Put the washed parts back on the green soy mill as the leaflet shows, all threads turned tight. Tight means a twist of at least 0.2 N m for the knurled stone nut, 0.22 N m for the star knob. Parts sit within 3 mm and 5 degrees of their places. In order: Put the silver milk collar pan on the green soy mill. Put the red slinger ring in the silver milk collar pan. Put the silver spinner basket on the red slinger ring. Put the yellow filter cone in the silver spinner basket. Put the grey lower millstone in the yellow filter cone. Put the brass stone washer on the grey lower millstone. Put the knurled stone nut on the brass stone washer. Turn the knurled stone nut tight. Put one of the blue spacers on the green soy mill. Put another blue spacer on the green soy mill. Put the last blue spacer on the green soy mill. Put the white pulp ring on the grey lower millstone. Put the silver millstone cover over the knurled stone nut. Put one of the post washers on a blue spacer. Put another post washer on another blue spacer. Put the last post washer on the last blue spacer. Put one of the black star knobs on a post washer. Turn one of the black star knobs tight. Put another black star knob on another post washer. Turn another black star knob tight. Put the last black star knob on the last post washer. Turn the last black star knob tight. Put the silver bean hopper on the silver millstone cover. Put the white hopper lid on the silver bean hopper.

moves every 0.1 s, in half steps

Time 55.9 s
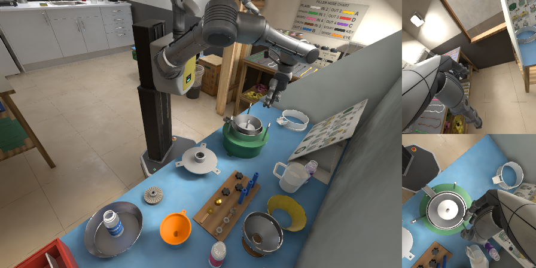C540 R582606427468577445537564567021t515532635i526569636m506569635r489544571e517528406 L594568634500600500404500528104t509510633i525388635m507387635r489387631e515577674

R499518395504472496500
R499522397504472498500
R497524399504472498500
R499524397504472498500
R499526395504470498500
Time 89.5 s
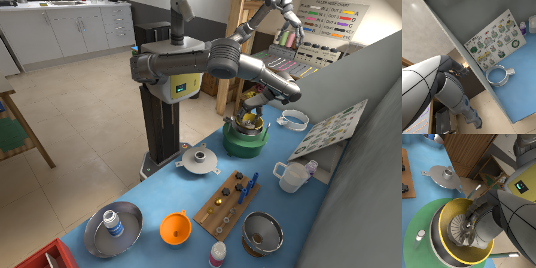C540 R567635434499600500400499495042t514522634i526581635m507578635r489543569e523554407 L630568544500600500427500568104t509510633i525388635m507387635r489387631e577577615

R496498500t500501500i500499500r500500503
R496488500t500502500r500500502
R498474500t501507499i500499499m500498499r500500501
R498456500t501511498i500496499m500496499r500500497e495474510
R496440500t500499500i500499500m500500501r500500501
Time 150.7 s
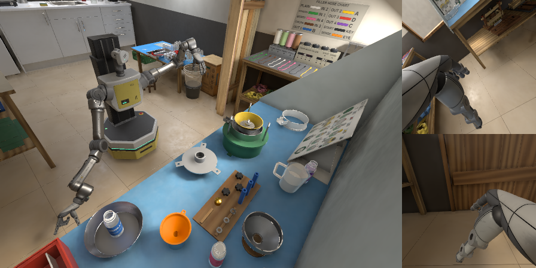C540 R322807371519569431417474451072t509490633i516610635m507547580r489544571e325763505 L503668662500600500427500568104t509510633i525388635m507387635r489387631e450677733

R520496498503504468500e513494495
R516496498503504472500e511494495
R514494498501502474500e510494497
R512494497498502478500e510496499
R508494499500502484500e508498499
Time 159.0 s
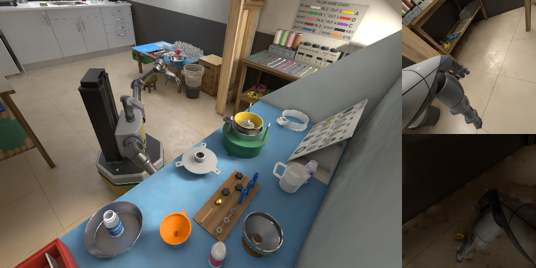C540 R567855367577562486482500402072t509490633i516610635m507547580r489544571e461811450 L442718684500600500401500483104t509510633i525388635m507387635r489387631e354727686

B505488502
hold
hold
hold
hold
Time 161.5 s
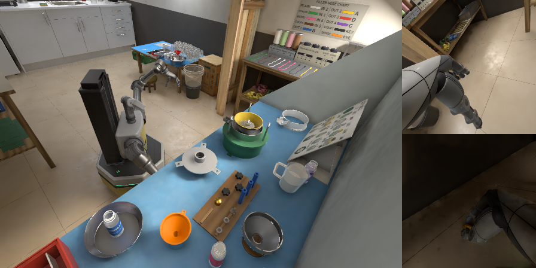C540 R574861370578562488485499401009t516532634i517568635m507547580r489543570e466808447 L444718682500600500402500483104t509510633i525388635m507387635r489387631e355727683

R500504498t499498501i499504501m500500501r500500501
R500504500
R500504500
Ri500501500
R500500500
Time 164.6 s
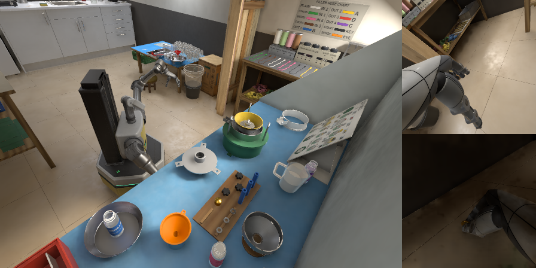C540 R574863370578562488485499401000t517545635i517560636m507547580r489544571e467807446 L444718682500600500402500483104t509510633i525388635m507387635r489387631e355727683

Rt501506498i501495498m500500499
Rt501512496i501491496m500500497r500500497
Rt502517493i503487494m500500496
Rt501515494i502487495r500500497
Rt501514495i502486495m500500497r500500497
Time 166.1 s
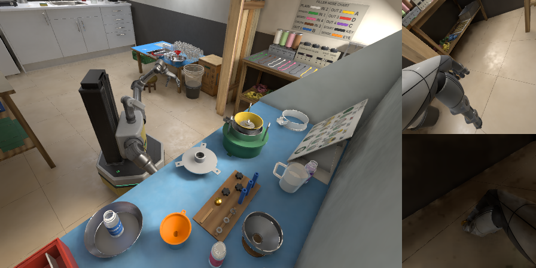C540 R574861370578562488485499401000t518546634i518558635m507548568r489547560e466808446 L444718682500600500402500483104t509510633i525388635m507387635r489387631e355727683

R500486500t501514495
R500482500t501514494
R500480500t501514494
R500480500t501514495
R500482500t501514495
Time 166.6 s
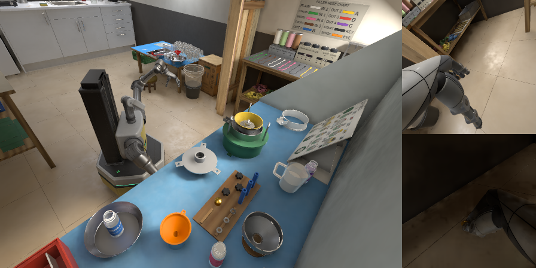C540 R574857370578562488485499401000t518546634i518558635m507549568r489547560e466809448 L444718682500600500402500483104t509510633i525388635m507387635r489387631e355727683

R500486500t501514495
R500490500t501514495
Rt501514495
Rt501514495
Rt501514495
Rt501514495
Rt501514495
Rt501514495 B496505500
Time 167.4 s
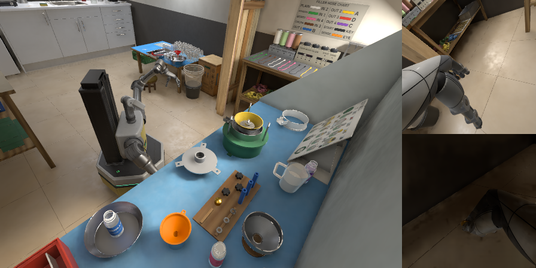C540 R574855370578562488485499401000t518546634i518558635m507549568r489547560e465809448 L444718682500600500402500483104t509510633i525388635m507387635r489387631e355727683

Rt501514495 B490513500
Rt501514495 B483522500
R498494500t501514495 B477530500
Rt501514494 B472537500
Rt501514494 B467543500
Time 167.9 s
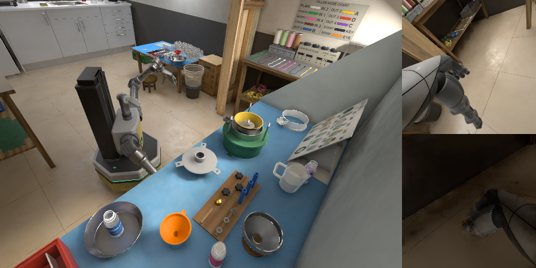C540 R562855381578562488485500401000t518546634i518558635m507549568r489547560e453809459 L431718693500600500402500483104t509510633i525388635m507387635r489387631e343727694

Rt501514495 B463547499
R500496500t501514495 B461550499
Rt501514495 B460552500
Rt501514495 B460552500
Rt501514495 B461551500
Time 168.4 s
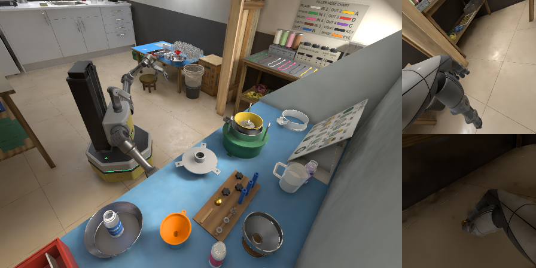C540 R536855404578562488485499401000t518546634i518558635m507549568r489547560e427809482 L406718716500600500401500483104t509510633i525388635m507387635r489387631e318727717

Rt501514495 B464548500
Rt501514495 B468542500
Rt501514495 B472536500
Rt501514495 B478529500
Rt501514495 B484521500
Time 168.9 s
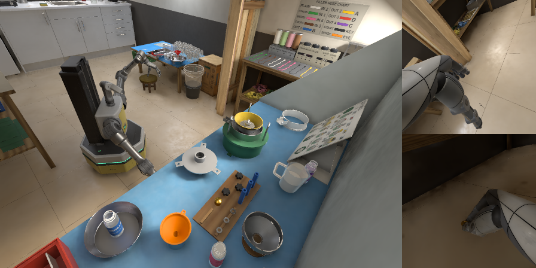C540 R516855423578562488485499401000t518546634i518558635m507549568r489547560e407809501 L386718735500600500401500483104t509510633i525388635m507387635r489387631e298727736

Rt501514495 B491512500
Rt501514495 B497504498
Rt501514495 B501502492
Rt501514494 B502505483
Rt501514494 B503509472
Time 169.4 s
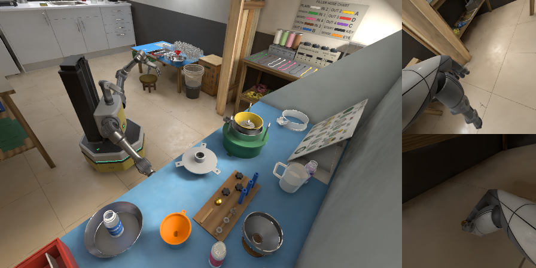C540 R509856421577562486483499402000t518546634i518558635m507549568r489547560e403809502 L387718737500600500401500485104t509510633i525388635m507387635r489387631e299727740

Rt501514495 B504511463
Rt501514495 B505514454
Rt501514495 B506516445
Rt501514495 B506519438
Rt501514495 B507520432
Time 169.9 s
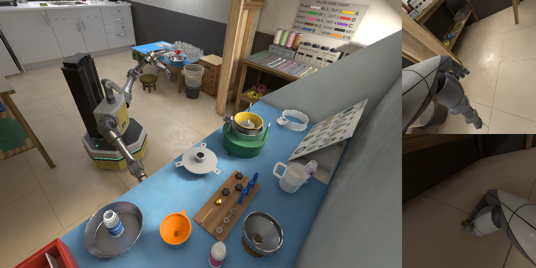C540 R477855396573562472465499406000t518546634i518558635m507549568r489547560e388809495 L416718728500600500400500504104t509510633i525388635m507387635r489387631e330727748

Rt501514495 B508522427
Rt501514495 B509523424
Rt501514495 B509524422
Rt501514495 B509524420
Rt501514495 B509523420
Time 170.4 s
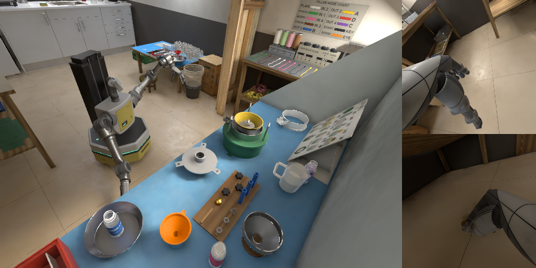C540 R420855369562562452439499420000t518546634i518558635m507549568r489547560e362809490 L456718706500600500405500532104t509510633i525388635m507387635r489387631e379727749

Rt501514495 B509523423
Rt501514495 B509522427
Rt501514495 B508521430
Rt501514494 B507519436
Rt501514494 B506517444
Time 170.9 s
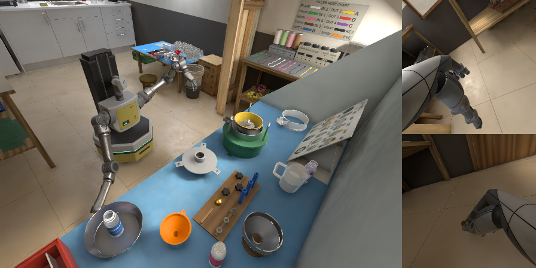C540 R361855360547562437420499440000t518546634i518558635m507549568r489547560e338809492 L487718674500600500418500557104t509510633i525388635m507387635r489387631e425727737

Rt501514495 B505514451
Rt501514495 B504512459
Rt501514495 B503509469
Rt501514495 B502507479
Rt501514495 B501503490
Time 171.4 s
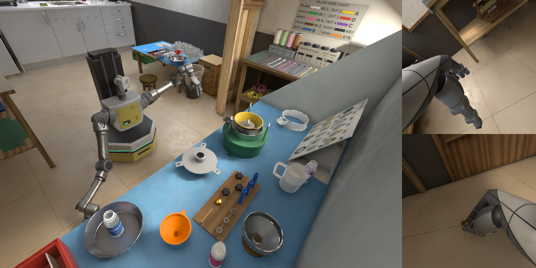C540 R330855362538562431413499452000t518546634i518558635m507549568r489547560e326809496 L499718655500600500427500568104t509510633i525388635m507387635r489387631e446727726

Rt501514495
Rt501514495
Rt501514495
Rt500514495
Rt500514495
Rt500514495
Rt500514495
Rt500514495
Rt500514495
Rt500514495
R500496500t500514495 L498496500
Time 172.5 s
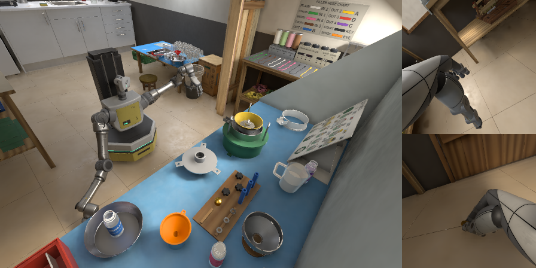C540 R329855362537562431412499452000t518546635i518558635m507549568r489547560e326809496 L499718654500600500427500568104t509510633i525388635m507387635r489387631e447727725

R500492500t500514495e500492500 L498492500e500492500
R500486500t500514495e500486500 L500484502e500486500
R500478500t500514495e500478500 L500478502e500480500
R500472500t500514495e500472500 L498474500e500474500
R500466500t500514495e500466500 L498466500e500466500
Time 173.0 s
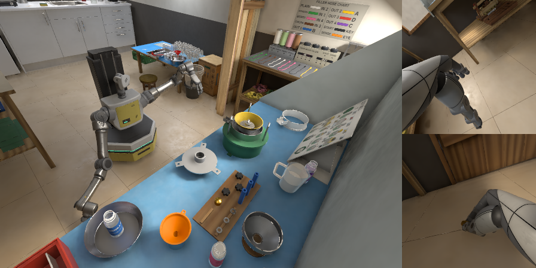C540 R329850362537562431412499452000t518546635i518558635m507549568r489547560e326805496 L499713654500600500427500568104t509510633i525388635m507387635r489387631e447723725

R500462502t500514495e500462500 L498460500e500460500
R498456502t500514495e500458500 L498454500e500456498
R498450500t500514495e500458500 L498450502e502454498
R500448500t500514495e500460500 L500448502e502452496
R500452500t500514495e500460500 L500450500e502454498
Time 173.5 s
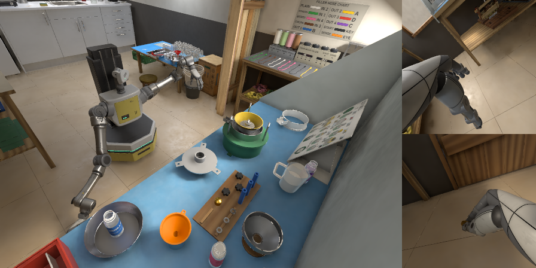C540 R329837362537562431412499452000t518546635i518558635m507549568r489547560e326794496 L499700654500600500427500568104t509510633i525388635m507387635r489387631e447711725

R500458500t500514495e500460500 L498456500e500458500
R500458500t500514495e500460500 L498460500e500460500
R500458500t500514495e500460500 L498460500e500460500
R498462502t500514495e500460500 L498460502e500462500
R498460500t500514495e500458500 L498458502e500460500
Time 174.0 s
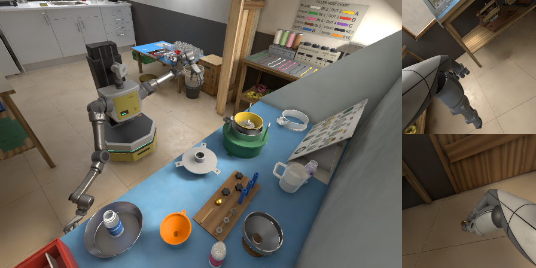C540 R329826362537562431412499452000t518546635i518558635m507549568r489547560e326784496 L499689654500600500427500568104t509510633i525388635m507387635r489387631e447700725

R500460500t500514495e500458498 L500460500e500460500
R500456500t500514495e500458500 L498458500e500458500
R500458502t500514495e500458500 L498458500e500458500
R500456500t500514495e500456500 L498456502e500456500
R500460500t500514495e500458498 L500458502e500458500
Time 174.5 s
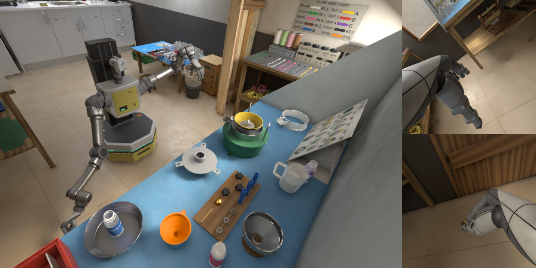C540 R329815362537562431412499452000t518546635i518558635m507549568r489547560e326772496 L499677654500600500427500568104t509510633i525388635m507387635r489387631e447689725

R498460500t500514495e500460498 L498460500e500460500
R498460502t500514495e500460500 L498460500e500460500
R500454500t500514495e500458500 L498456500e500456498
R500456500t500514495e500458500 L498456502e500458498
R500458500t500514495i503486494e500458498 L498458502e500458500
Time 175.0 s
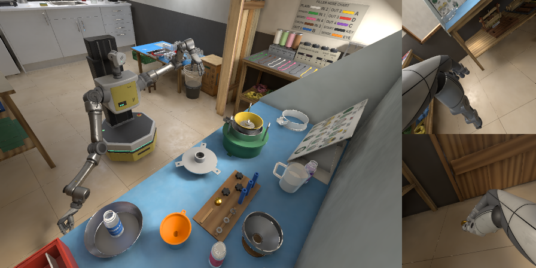C540 R329804362537562431412499452000t518546635i518558635m507549568r489547560e326761496 L499666654500600500427500568104t509510633i525388635m507387635r489387631e447678725

R500460502t500514495e500458500 L498458500e500458500
R500456500t500514494e500458500 L498456500e502456498
R498460500t500514494e500458498 L498460500e500460500
R498458500t500514495e500458498 L500458502e500458500
R500458502t500513495e500458500 L500458502e500458500
